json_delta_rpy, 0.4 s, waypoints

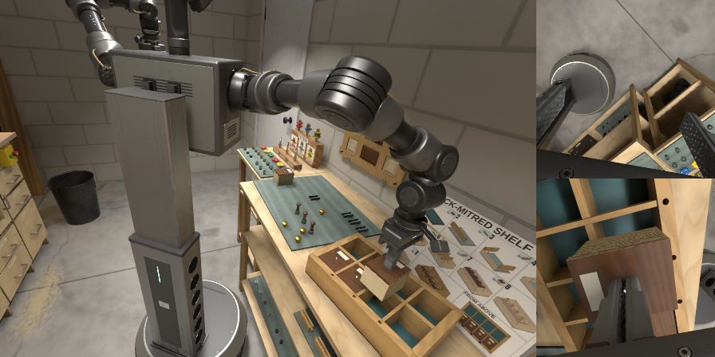R -130 -705 1056, 0 0 -100, -75 66 0, 3. L 423 403 1372, 0 0 -100, 94 -33 0, 110. Base. Camera -673 -497 1519, 86 22 -47, 29 -95 8

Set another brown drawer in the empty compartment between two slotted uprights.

{"right": {"position": {"x": -19.8, "y": -4.6, "z": -25.6}, "rotation": {"roll": 0.0, "pitch": 0.1, "yaw": 0.4}, "grip": 0.00}, "left": {"position": {"x": 0.5, "y": -0.1, "z": -0.1}}}
